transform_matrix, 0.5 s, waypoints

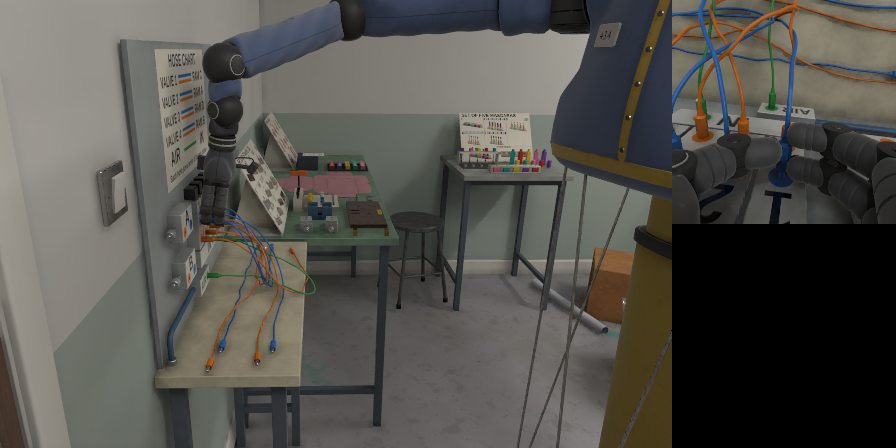R 874 -422 222, 14 -10 -98, 17 98 -7, 3, tips 0 -13 159, 15 12 160, -15 13 161. Base. Camera 870 772 606, -22 -92 -32, -97 23 1
matrix: -0.975 0.167 0.144 0.874 0.154 0.983 -0.097 -0.422 -0.158 -0.072 -0.985 0.222; gripper: 0.003; thumb: 0.000 -0.013 0.159; index: 0.015 0.012 0.160; middle: -0.015 0.013 0.161
base: 0.000 0.000 0.000

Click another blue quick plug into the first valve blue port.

matrix: -0.975 0.167 0.145 0.879 0.154 0.983 -0.098 -0.423 -0.159 -0.073 -0.985 0.222; gripper: 0.000; thumb: 0.000 0.005 0.147; index: 0.015 -0.002 0.151; middle: -0.015 -0.004 0.151
